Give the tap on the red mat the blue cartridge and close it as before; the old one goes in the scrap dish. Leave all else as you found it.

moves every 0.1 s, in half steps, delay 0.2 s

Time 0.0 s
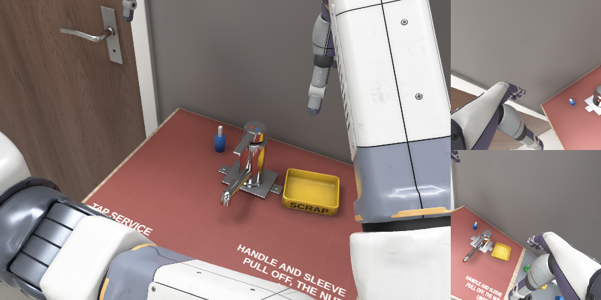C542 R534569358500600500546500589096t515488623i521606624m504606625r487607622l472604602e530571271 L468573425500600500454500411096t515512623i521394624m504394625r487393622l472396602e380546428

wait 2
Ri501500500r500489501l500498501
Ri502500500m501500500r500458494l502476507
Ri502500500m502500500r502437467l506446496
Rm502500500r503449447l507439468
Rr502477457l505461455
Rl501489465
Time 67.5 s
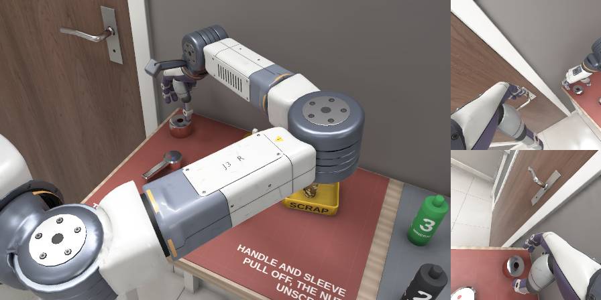C542 R477642442500600500449500586068t515505624i524588625m506588625r490540566l479539559e535587353 L423569439500600500454500411096t515512623i521394624m504394625r487393622l472396602e338556433

hold
hold
R501512498
R501524498
R500532500e501510503
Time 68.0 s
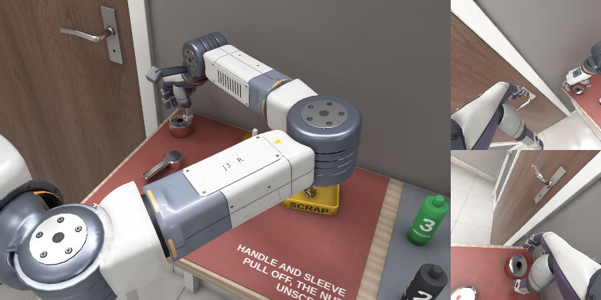C542 R477644442500600500447500585068t515505624i524588625m506588625r490540566l479539559e535590353 L423569439500600500454500411096t515512623i521394624m504394625r487393622l472396602e338556433

R502530501t500505500i500495500m500495500e500504500
R500524500e500504500
R500518500t500505500i500495500m500495500
R499506502t500505500i500495500m500495500
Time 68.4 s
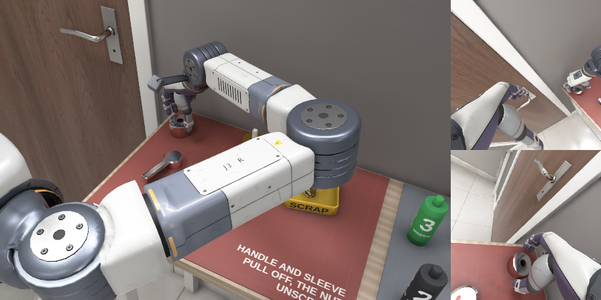C542 R477650442500600500447500585067t515506624i524587625m506587625r490540566l479539559e535591354 L423569439500600500454500411096t515512623i521394624m504394625r487393622l472396602e338556433

Rt500505500i500495500m500495500
Rt500504500i500495500m500495500
Rt500504500i500495500m500495500
Rt500504500i500495500m500495500
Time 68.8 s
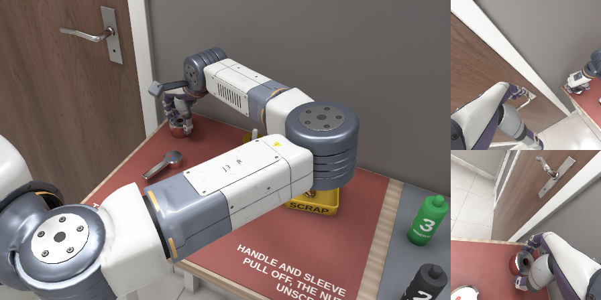C542 R477652442500600500447500585053t515512624i524580625m506580625r490540566l479539559e535592354 L423569439500600500454500411096t515512623i521394624m504394625r487393622l472396602e338557433

Rt500499500i500495500m500501500
Rt501515498i499493499m500494498r500500499l500500499
Rt503532493i498487497m500486496r500500497l500500497
Rt504544486i498481495m500480493
Ri498480495r500500497l501500497
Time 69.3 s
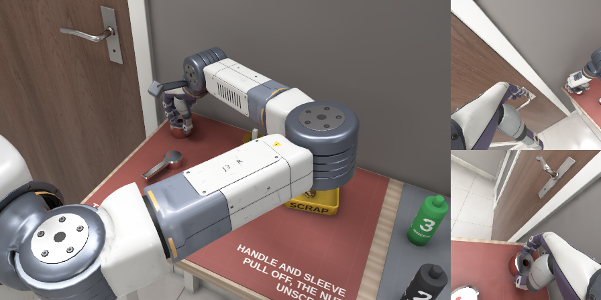C542 R477652442500600500447500585047t515514624i524576626m506577625r490540566l479539559e535592354 L423569439500600500454500411096t515512623i521394624m504394625r487393622l472396602e338557433

Rt504542485i497477494m500478493r500500497l501501498
R500488500l501501498e501488498 Le496492502
R500466500m499478493r500500497l500500498e502476494
R505438496
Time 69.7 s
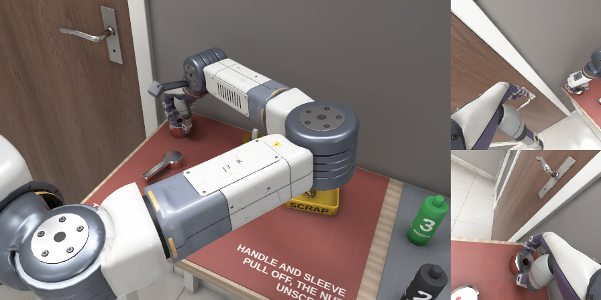C542 R477652442500600500447500585044t515517624i525576625m506576625r490540562l479540555e535592354 L423569439500600500454500411096t515512623i521394624m504394625r487393622l472396602e338557433

R511416491500496500500r500501497l500500498
R521400480500494500500
R534402467500492500500e515468460
R547412455500492500500r500501498l500501499e521472444
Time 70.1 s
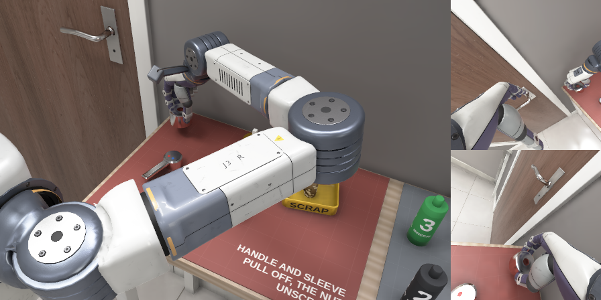C542 R478638440500600500446500584044t515517624i524576625m505576625r490541559l479540553e536585350 L423569439500600500454500411096t515512623i521394624m504394625r487393622l472396602e338556433

R557424444500492500500e523480434
R564438437500492500500
R570448431500492500500
R575462428497494501500i498477494r499501499l500501499
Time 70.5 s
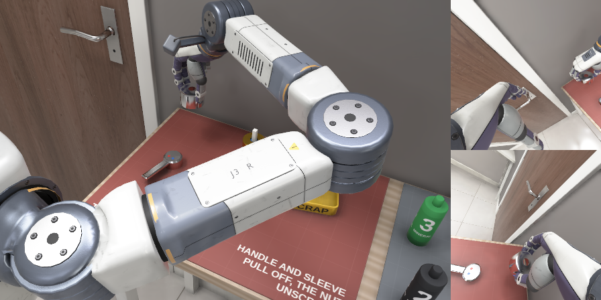C542 R487622432500600501442500582044t515517624i524576625m505576625r490542557l478541552e539581341 L423569439500600500454500411096t515512623i521394624m504394625r487393622l472396602e337556433

R577470424497494501500
R576482426500492500500e513512420
R579490425500492500500e509514422
R568502435498492499500e505514431
